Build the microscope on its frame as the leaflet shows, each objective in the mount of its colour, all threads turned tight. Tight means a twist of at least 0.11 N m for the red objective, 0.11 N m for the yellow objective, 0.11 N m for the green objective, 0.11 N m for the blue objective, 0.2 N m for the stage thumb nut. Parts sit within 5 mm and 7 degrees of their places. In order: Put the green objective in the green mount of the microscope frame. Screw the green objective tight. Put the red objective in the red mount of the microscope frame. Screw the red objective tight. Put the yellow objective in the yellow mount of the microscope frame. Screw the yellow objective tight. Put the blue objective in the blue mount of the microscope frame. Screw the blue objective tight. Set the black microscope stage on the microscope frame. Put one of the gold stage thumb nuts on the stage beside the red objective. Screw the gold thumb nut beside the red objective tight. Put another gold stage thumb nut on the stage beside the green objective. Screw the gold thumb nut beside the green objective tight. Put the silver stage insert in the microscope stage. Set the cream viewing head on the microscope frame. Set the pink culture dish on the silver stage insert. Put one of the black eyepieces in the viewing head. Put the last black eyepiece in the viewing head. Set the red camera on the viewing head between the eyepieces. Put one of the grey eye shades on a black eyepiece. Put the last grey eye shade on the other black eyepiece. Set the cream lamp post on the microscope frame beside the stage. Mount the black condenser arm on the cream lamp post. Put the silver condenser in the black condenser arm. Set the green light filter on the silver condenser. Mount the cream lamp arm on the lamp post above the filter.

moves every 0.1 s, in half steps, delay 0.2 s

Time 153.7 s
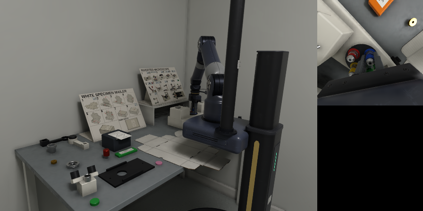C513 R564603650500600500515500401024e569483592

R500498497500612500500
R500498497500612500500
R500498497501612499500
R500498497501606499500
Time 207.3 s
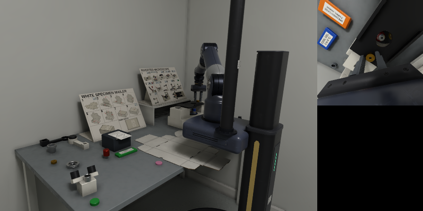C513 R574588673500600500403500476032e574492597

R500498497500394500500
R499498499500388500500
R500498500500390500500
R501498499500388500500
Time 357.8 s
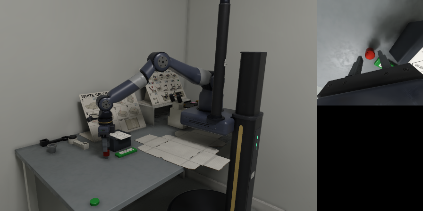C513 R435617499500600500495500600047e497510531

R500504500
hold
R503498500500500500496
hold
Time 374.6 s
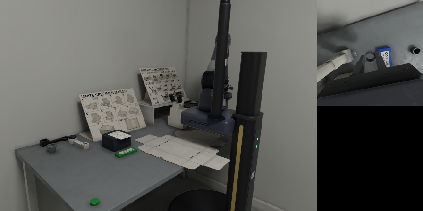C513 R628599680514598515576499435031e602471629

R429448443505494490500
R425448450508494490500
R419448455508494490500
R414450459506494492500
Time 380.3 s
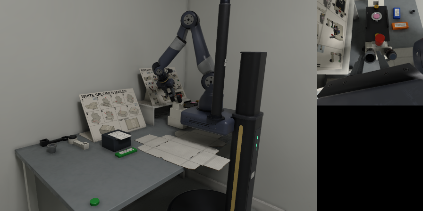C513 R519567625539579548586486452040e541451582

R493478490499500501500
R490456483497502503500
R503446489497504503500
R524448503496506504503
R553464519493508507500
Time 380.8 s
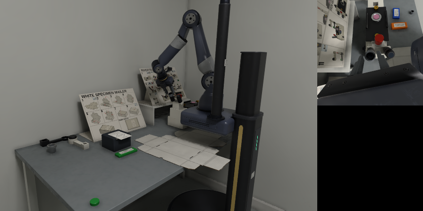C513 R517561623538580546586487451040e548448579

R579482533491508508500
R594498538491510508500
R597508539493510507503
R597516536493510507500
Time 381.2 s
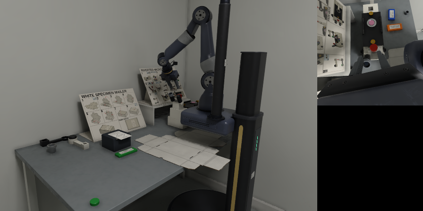C513 R530555628537584539584488447043e563445577

R598522533492510510500
R599526532492510510500
R598528530493510507504
R596530529493510507500
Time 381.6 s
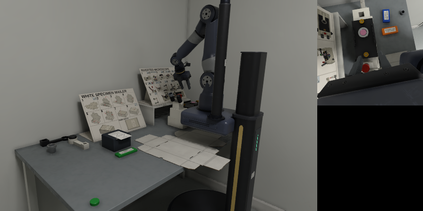C513 R551558635533589531580491441046e571444575

R596532526492510510500
R599534523492510510500
R597536520494510508500
R595538519494508508500
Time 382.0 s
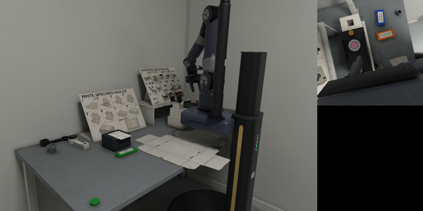C513 R572565641529593523576492436050e573444580

R597540517492508510500
R597542515492510510500
R594542512494510508500
R594544509494510508500
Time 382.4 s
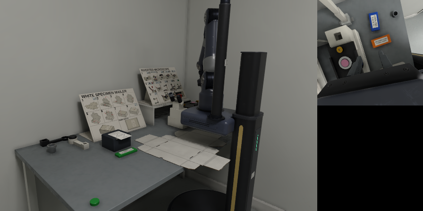C513 R592573645523596516572494431050e578446592

R595544506494510508500
R596546505492510510500
R595548503494510511500
R592550497495510510500
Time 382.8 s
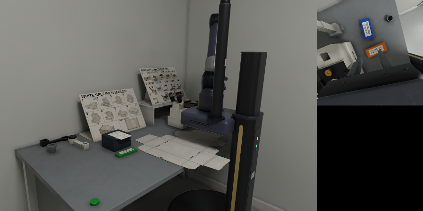C513 R613583647517598510567496426050e591452605

R591550496495510510500
R588552493495510510500
R587554489495510510500
R586556484495510510500
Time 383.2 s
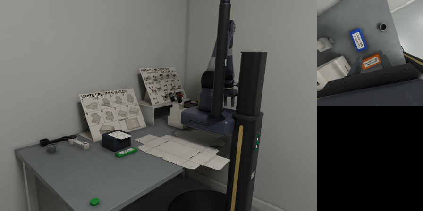C513 R633593647509599505562498421050e608461613

R580558484495510510500
R565556482495508507500
R547548484497504506500
R527532491
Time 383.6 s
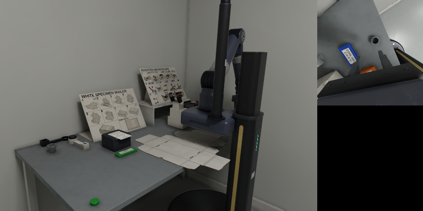C513 R651606644502600501556500417050e625473616

R510518496500502500500
R500506500
hold
hold
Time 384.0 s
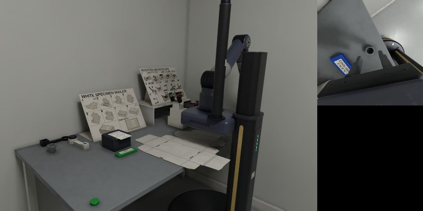C513 R656613642500600500554500416050e629478617

hold
hold
hold
R496500498
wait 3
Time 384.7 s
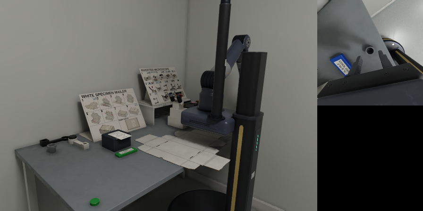C513 R656613642500600500554500416050e629478617

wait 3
R500518500
R500538500
R500544500
R499540501
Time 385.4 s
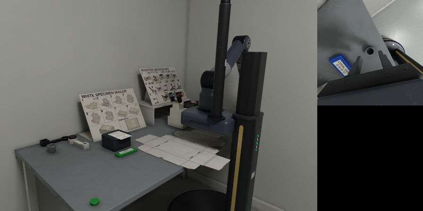C513 R656617642500600500554500416050e631481618

R497532500
R499526499
R499514499
hold
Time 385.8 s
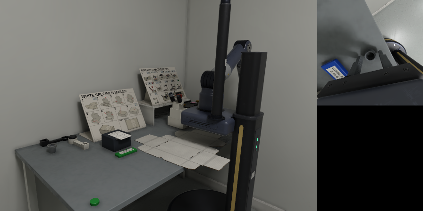C513 R656624642500600500554500416050e634487621

hold
R500498500500500500496
hold
R499500499500500500496
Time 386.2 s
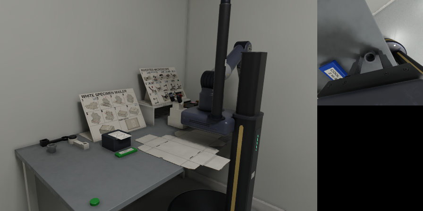C513 R656625642500600500554500416046e634487621

hold
R497498500500500500496
hold
R499498499500500500496
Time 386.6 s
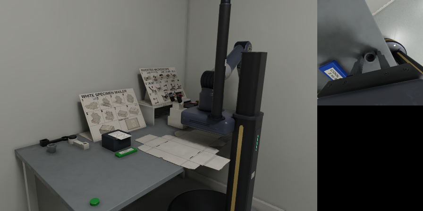C513 R656625642500600500554500416038e634487621

R499500499
R500500500500500500496
hold
R497498500500500500496
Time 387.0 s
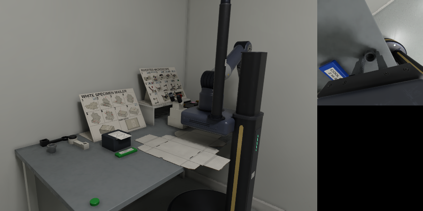C513 R656625642500600500554500416032e634487621

hold
hold
R500500500
hold
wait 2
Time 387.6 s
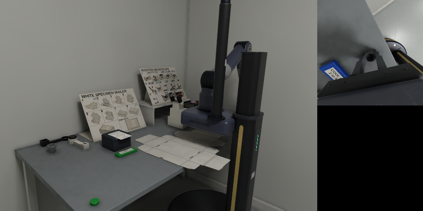C513 R656625642500600500554500416032e634487621

R497480503
R492458510500498497500
R477444529503498494500
R460442548505496493500
R444438557505494493500
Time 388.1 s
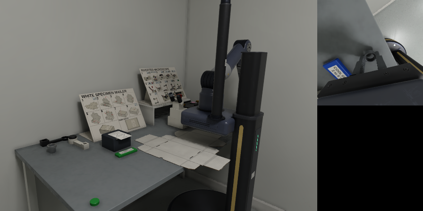C513 R655619644501600500555500416032e629481621

R435438556505496493500
R428438549506496492500
R423440540506496492500
R418442534505494493500
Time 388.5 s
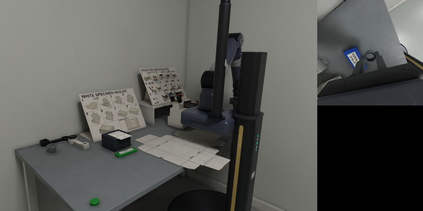C513 R643606656507600504557500418032e614471622

R415444526506494495500
R410444517507496493500
R410444508506496492500
R411446500505494493500
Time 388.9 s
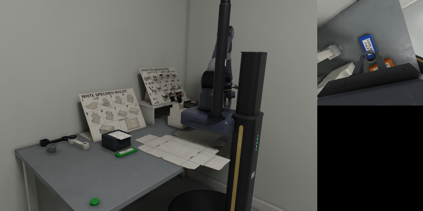C513 R625593662512599509560500420032e598460618

R410448493506494495500
R409452486506496495500
R408454479505496493500
R408454473505494493500
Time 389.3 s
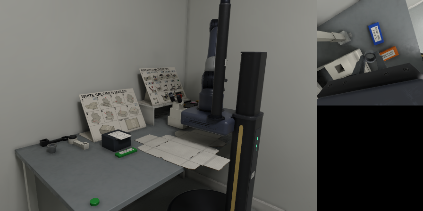C513 R605582662517597514563500423032e583452608

R409456469506494495500
R413460463506496495500
R413460458506496495500
R412462453506496495500
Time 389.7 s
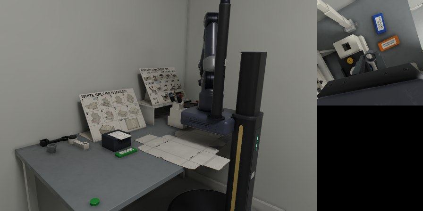C513 R585572656522596519566500425032e574447593

R415464451506496495500
R418468448505494493500
R416468444505494493500
R418470442506496495500
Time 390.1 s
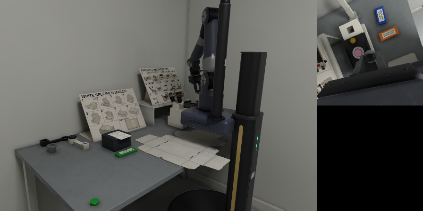C513 R566564645526593524569500427032e571444579

R421472440506496495500
R421476437506496495500
R422478435503496494500
R425480433503494494500
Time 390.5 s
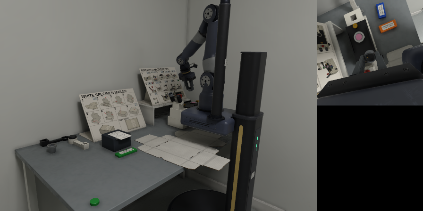C513 R549557632530590531571500430032e573443572

R427484429505494493500
R438492438504496496500
R450500448503498497500
R473506470
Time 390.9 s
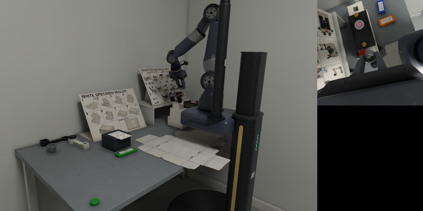C513 R533553617533587536574500433032e569444572

R489508488
R496506498
hold
hold
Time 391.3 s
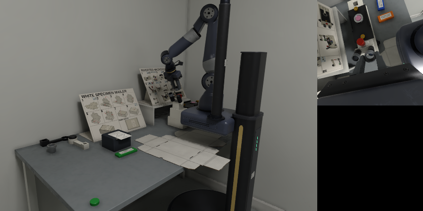C513 R528554611534587537574500433032e566444572

hold
hold
hold
R504500502
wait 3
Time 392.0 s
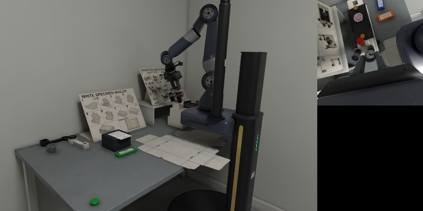C513 R528554611534587537574500433032e566444572

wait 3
R501520499
R501538499
R504542504
R508534509
R510524508
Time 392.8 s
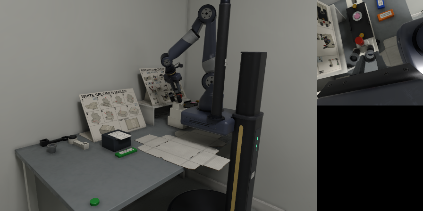C513 R528560611534587537574499433032e560445574

R508514506
R505512506
R505512506
R505512506
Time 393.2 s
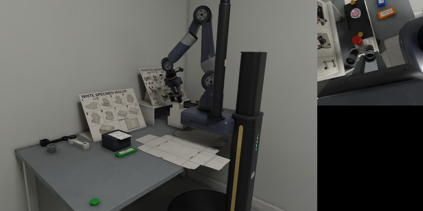C513 R530565613534587537574500433032e557445576

R505510506
R506506503
hold
hold
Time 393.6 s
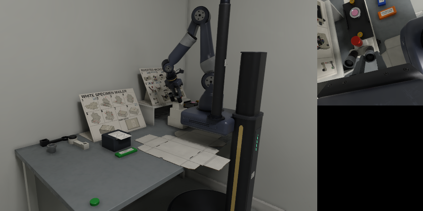C513 R530567614534587537574500433032e555446577

R504502502500500500510
R504502502500500500508
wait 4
R501502501
hold
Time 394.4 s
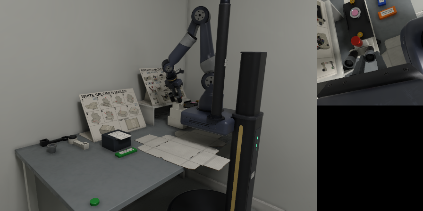C513 R531567614534587537574500433040e555446577

hold
hold
R496484496499500501500
R493466493
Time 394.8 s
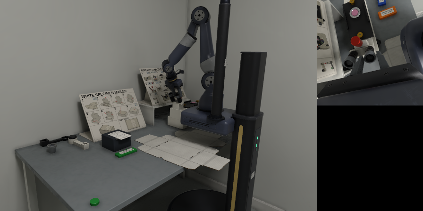C513 R531567614534587537574500433040e555446577

R509460510497500503500
R531462534494500505500
R551468556493502507500
R562474571493502507500
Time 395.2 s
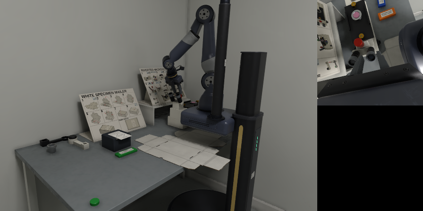C513 R532560616531588534574500433040e565444574

R567478577493500507500
R567482577491500508500
R568484578491500508500
R568486581493502507500
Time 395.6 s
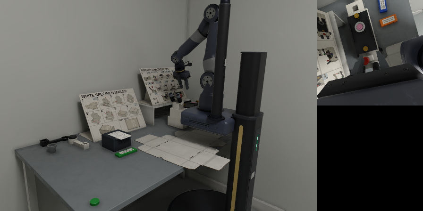C513 R546555632526592528574500433040e574443571

R568490578493502507500
R568492578493500507500
R570494580493500507500
R568496581491500508500
